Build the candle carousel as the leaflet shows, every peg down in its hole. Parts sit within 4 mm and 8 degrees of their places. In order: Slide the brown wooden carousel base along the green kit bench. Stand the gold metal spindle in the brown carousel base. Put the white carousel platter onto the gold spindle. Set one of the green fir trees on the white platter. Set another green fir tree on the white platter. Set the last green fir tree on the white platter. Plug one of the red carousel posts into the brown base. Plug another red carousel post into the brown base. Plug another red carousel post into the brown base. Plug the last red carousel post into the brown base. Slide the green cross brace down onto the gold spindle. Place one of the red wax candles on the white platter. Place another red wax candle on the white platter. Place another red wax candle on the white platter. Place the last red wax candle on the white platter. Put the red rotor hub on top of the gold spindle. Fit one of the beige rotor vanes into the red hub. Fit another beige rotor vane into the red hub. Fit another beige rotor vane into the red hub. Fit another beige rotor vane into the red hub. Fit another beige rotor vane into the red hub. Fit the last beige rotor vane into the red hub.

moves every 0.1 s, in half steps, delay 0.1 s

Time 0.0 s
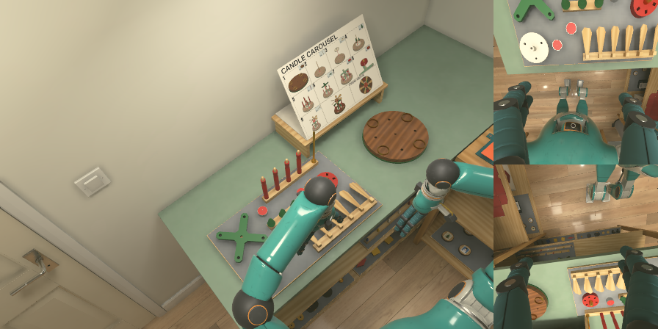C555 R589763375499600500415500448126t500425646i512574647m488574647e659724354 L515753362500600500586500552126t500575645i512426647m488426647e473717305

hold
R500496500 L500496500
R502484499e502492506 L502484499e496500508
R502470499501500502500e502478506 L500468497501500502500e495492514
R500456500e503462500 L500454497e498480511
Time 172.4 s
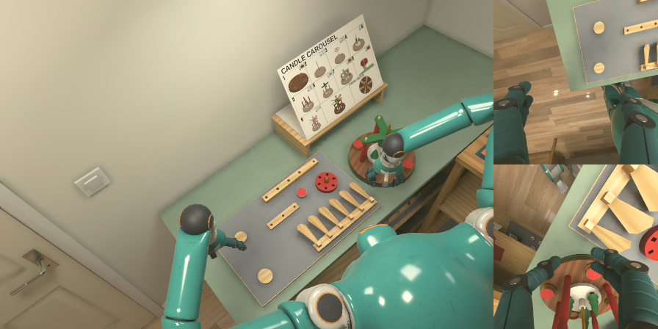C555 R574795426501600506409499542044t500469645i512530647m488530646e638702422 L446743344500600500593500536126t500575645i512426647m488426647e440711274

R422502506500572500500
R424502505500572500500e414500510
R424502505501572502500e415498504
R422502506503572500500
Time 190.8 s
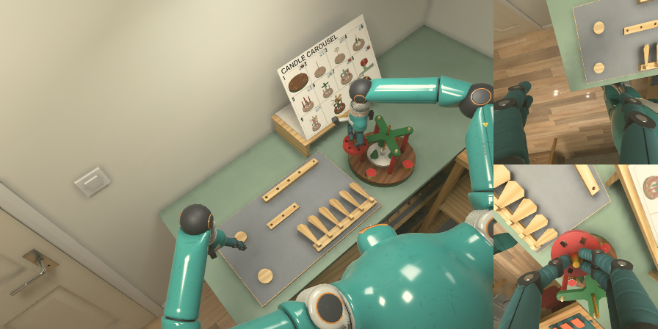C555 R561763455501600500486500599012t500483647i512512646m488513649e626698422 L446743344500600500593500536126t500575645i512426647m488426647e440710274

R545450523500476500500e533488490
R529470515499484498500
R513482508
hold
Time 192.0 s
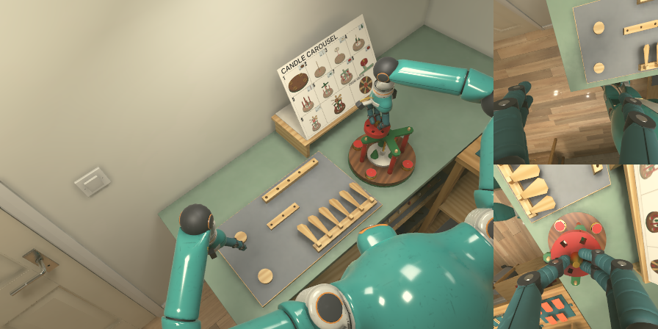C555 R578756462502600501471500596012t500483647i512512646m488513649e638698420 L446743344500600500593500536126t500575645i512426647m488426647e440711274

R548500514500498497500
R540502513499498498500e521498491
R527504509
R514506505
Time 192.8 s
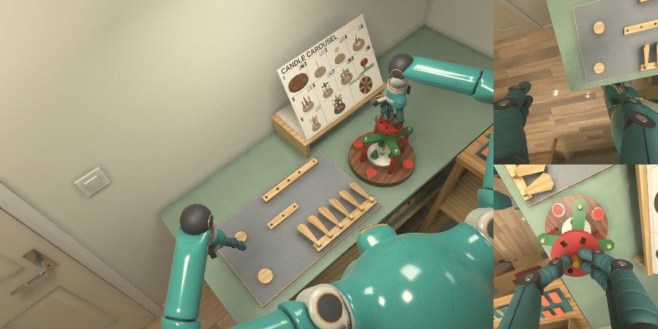C555 R588758465503600501470500595012t500483647i512512646m488513649e644699419 L446743344500600500593500536126t500575645i512426647m488426647e440711274

R500512500
R500514500
R500518500
R500516500
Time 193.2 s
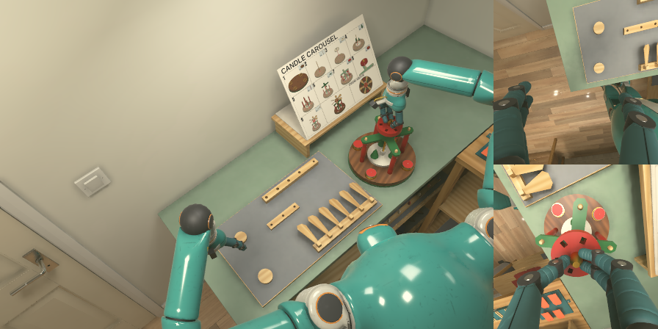C555 R588761465503600500470501595012t500483647i512512646m488513649e644700419 L446743344500600500593500536126t500575645i512426647m488426647e440711274

R500510500
hold
Ri500499501
Ri500497501
Rt500502499i500497500m500498499
Rt500501500i500499499m500499500
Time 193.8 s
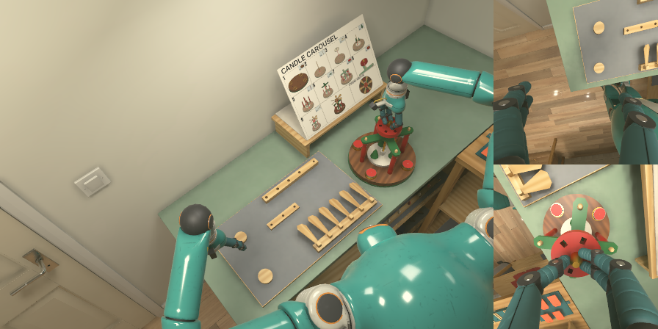C555 R588762465503600501470500595012t500483647i512511647m488513648e644700419 L446743344500600500593500536126t500575645i512426647m488426647e440710274

Rt500499500i500501499m500501500
Rt500498500i500503499m500503500
Rt500496500i500504500m500504500
Rt500495500i500505500m500506500
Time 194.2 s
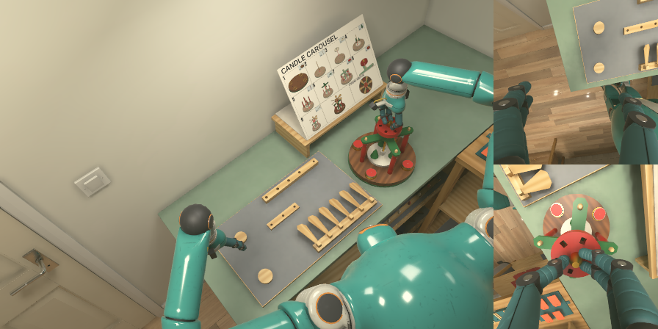C555 R588762465503600501470500595015t500482647i512514646m488514647e644700419 L446743344500600500593500536126t500575645i512426647m488426647e440711274

Rt500490499i500511501m500514500
Rt500491498i500508500m500514499
Rt500494498i500505500m500512499
Ri500502500
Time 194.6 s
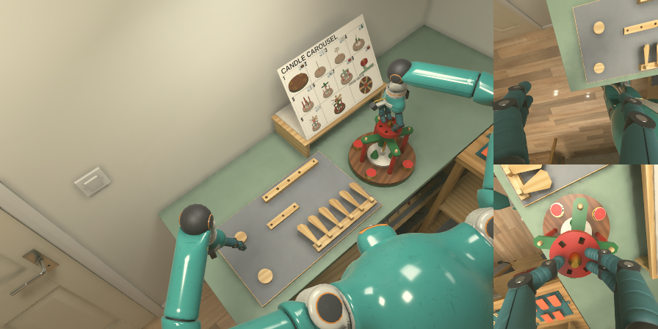C555 R588763465503600501470500595035t500473646i512522646m488526647e644700419 L446743344500600500593500536126t500575645i512426647m488426647e440711274

Rt500500499m500501500
Rt500505499i500497499m500495499
Rt500509499i500495499m500491499
Rt500509498i500494498m500491498
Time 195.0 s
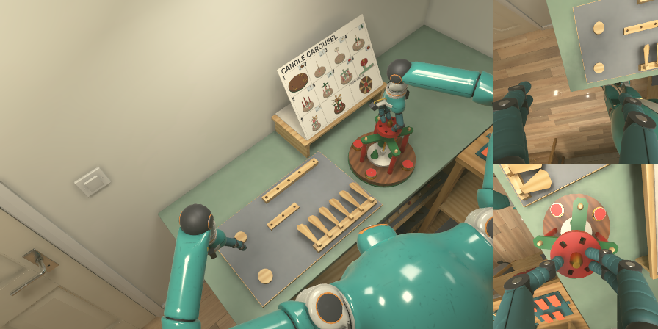C555 R588763465503600501470500595029t500476644i512520646m488524646e644700419 L446743344500600500593500536126t500575645i512426647m488426647e440711274

R500496500t500507499i500496499m500494499
R500476500t500496501i500504501m500502501
R498456497i500506502
R490452480500508497500t500495502
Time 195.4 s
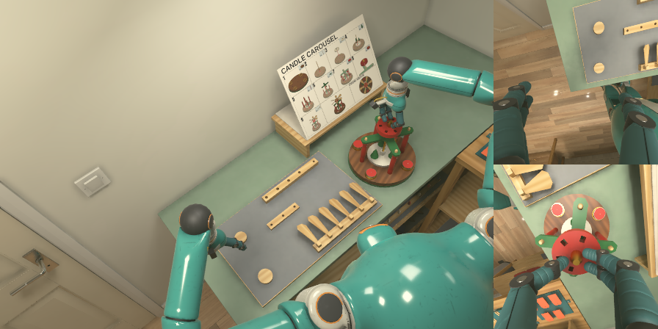C555 R588758465503600501470500595026t500478644i512521646m488522646e644699419 L446743344500600500593500536126t500575645i512426647m488426647e440711274

R480466460499518496500
R469500436498530494500e488476491
R463532418497538492500e485484496
R458546409496542491500e480492503
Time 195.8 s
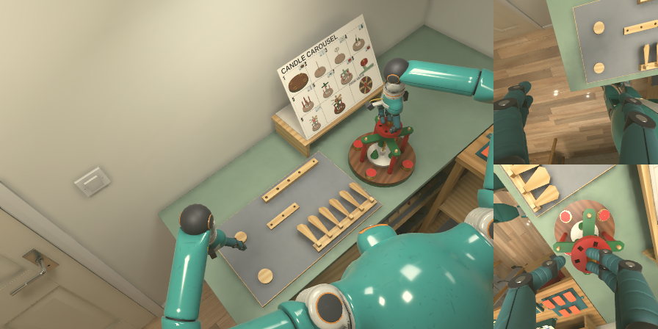C555 R582757452508600498490503599030t500476646i512523647m488523646e642695417 L446743344500600500593500536126t500575645i512426647m488426647e440711274

R457548410494542492500e474494505
R458550409494542492500
R460548410495542494500
R463558418492544493500
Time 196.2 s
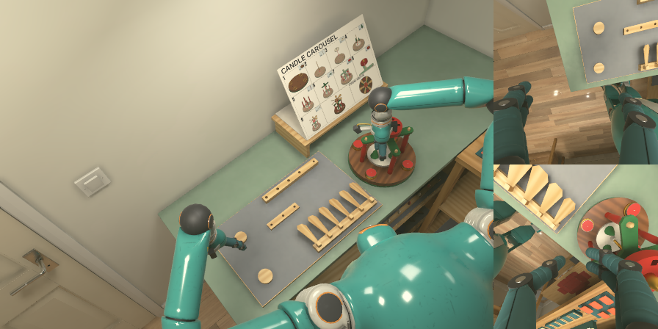C555 R572767432512599491520506598030t500476646i512523647m488523646e635694418 L446743344500600500593500536126t500575645i512426647m488426647e440711274

R468568429491544494500
R475578447495528496500
R482584463e468524517
R493588480e473530518
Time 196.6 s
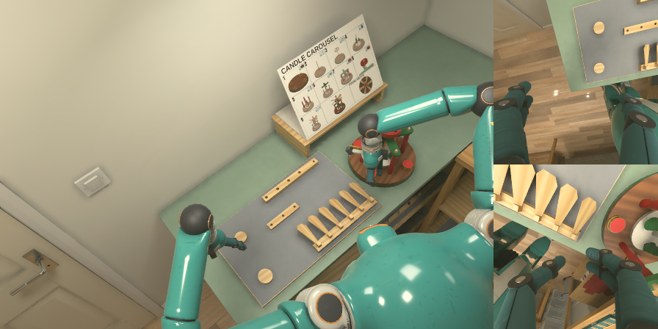C555 R567784420513598485540509591030t500476646i512523647m488523646e627698422 L446743344500600500593500536126t500575645i512426647m488426647e440711274

R498588491500500503500e479536519
R499574498
R498552501
R501526502
